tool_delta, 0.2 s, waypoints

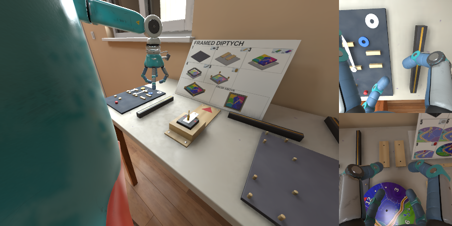R 537 12 -30, 49 72 49, 15 48 -86, 57, tips 0 -35 123, 36 0 123, 0 36 123, -36 0 123. L -67 176 531, 0 100 -1, 100 0 4, 33, tips 0 23 111, 96 0 108, 0 -23 111, -96 0 109. Base. Head 57 33. Camera 1116, 0 54 84, 100 0 0

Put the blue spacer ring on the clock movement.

R500500499500500499501t500500499i500500500m500500500r500500500 L570465551500500477499t500500500i500500500m500500500r501500500 B500500500 E496499
